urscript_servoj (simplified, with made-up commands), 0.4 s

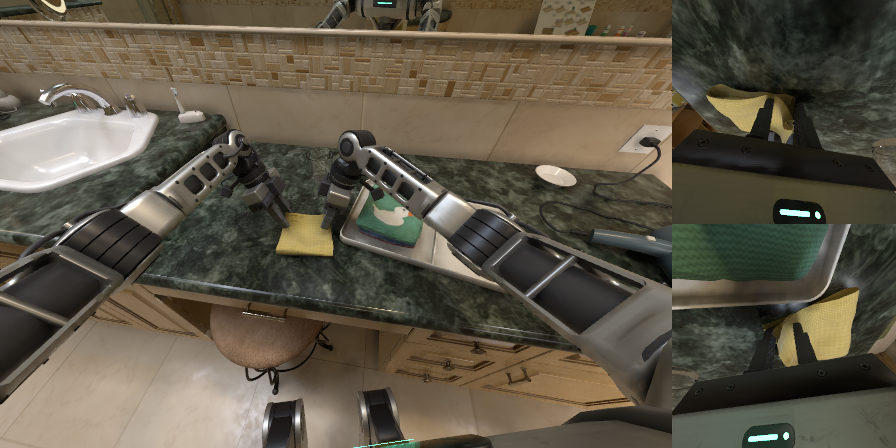R joints 56 8 -48 61 61 -91 -40, 529 -26 24, -7 33 -94, -97 19 14, 26. L joints 63 9 -50 40 -105 93 96, 546 76 23, -23 -43 -88, 95 -30 -10, 29. Torso joints 347. Base. Head -6 48. Camera 118 -8 463, 67 -7 -74, -10 -99 0
right: servoj([0.9726, 0.1468, -0.8420, 1.0655, 1.0651, -1.5859, -0.7062])
right: rq_move(195)
left: servoj([1.0971, 0.1649, -0.8722, 0.7044, -1.8244, 1.6181, 1.6714])
left: rq_move(189)
set_torso([0.347])
set_base([0.000, 0.000, 0.0000])
set_head([-0.1038, 0.8362])

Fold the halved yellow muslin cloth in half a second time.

right: servoj([0.9821, 0.1437, -0.8492, 1.0509, 1.0468, -1.5655, -0.7196])
right: rq_move(162)
left: servoj([1.1109, 0.1487, -0.8746, 0.6654, -1.8288, 1.5994, 1.6460])
left: rq_move(161)
set_base([0.000, 0.000, -0.0005])
